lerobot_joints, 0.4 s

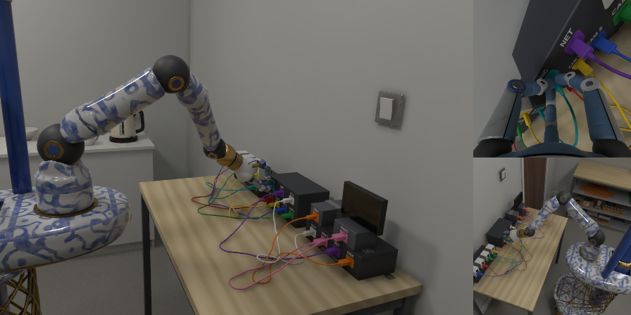R joints 19 51 35 107 34 -36 131, 709 66 95, 81 0 -58, -58 -2 -81, 5, tips 0 -4 139, 13 6 144, -13 4 144. Torso joints 513. Base. Camera 99 -1050 547, 38 88 -27, 92 -39 4
{"j1.pos": 18.8, "j2.pos": 51.0, "j3.pos": 35.1, "j4.pos": 106.6, "j5.pos": 33.7, "j6.pos": -35.6, "j7.pos": 130.8, "grip.pos": 4, "thumb_x.pos": 0.0, "thumb_y.pos": -3.7, "thumb_z.pos": 139.4, "index_x.pos": 13.1, "index_y.pos": 6.4, "index_z.pos": 144.4, "middle_x.pos": -12.9, "middle_y.pos": 4.3, "middle_z.pos": 144.4, "t1.pos": 513.0, "forward.pos": 0.0, "left.pos": 0.0, "turn_left.pos": 0.0}

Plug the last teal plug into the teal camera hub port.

{"j1.pos": 21.2, "j2.pos": 53.0, "j3.pos": 37.8, "j4.pos": 111.1, "j5.pos": 24.9, "j6.pos": -45.0, "j7.pos": 136.5, "grip.pos": 18, "thumb_x.pos": 0.0, "thumb_y.pos": -20.4, "thumb_z.pos": 146.3, "index_x.pos": 19.3, "index_y.pos": 11.4, "index_z.pos": 145.9, "middle_x.pos": -18.5, "middle_y.pos": 10.4, "middle_z.pos": 145.9, "t1.pos": 513.1, "forward.pos": -0.1, "left.pos": 0.0, "turn_left.pos": 0.0}
